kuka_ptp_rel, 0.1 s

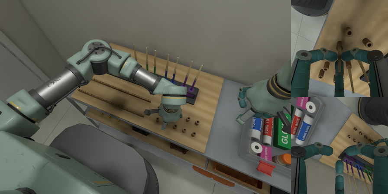R joints 108 59 -90 102 -124 129 81, 461 -348 1091, 0 1 -100, -13 99 1, 29, tips 0 -23 132, 20 11 132, -19 11 132. L joints 86 -6 -101 88 -122 94 129, 411 -125 873, 0 0 -100, 46 89 0, 9, tips 0 13 132, 11 -6 132, -10 -6 132. Torso joints 371. Base. Camera 161 -168 1565, 40 24 -89, 45 -89 -4

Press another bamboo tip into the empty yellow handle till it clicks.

R: GRIP(29.1)
L: PTP_REL {A1 -0.46, A2 -0.09, A3 -0.25, A4 -0.22, A5 -0.29, A6 -0.29, A7 0.10}
L: GRIP(4.6)
L: SET_thumb({thumb_x 0.0, thumb_y -1.2, thumb_z -1.0})
L: SET_index({index_x -2.0, index_y 1.1, index_z -1.6})
L: SET_middle({middle_x 1.5, middle_y 1.1, middle_z -1.6})
